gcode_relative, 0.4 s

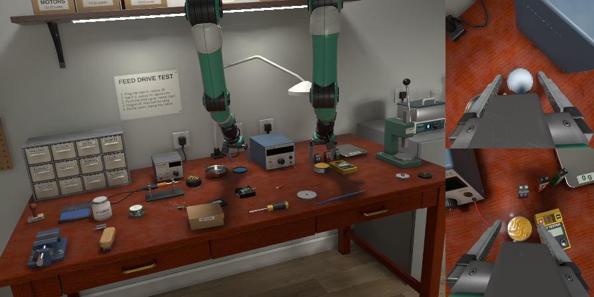R 224 -288 62, 46 -12 -88, -24 -97 0, 80. L 369 42 51, 41 -27 -87, -55 -84 0, 80. Base. Camera -1205 377 601, 94 -16 -29, -19 -98 -8

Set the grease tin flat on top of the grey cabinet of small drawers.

T1 G91 G1 X0.2 Y-0.1 Z-0.8
T2 G91 G1 X0.1 Y-0.1 Z-1.8
